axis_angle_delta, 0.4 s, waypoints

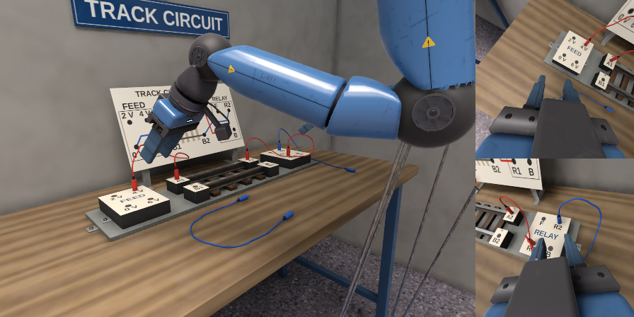R 582 -369 144, 71 33 -63, 43 -90 1, 38. L 434 344 209, 61 22 -76, 34 -94 0, 38. Base. Camera -102 607 342, 72 -65 -26, -68 -74 -4

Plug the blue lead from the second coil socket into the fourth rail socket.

right position: -13.9 -2.3 0.4; rotation: -0.27 0.94 0.18 19.3; gripper: 7.8
left position: 0.0 0.0 0.0
base: 0.0 0.0 0.0
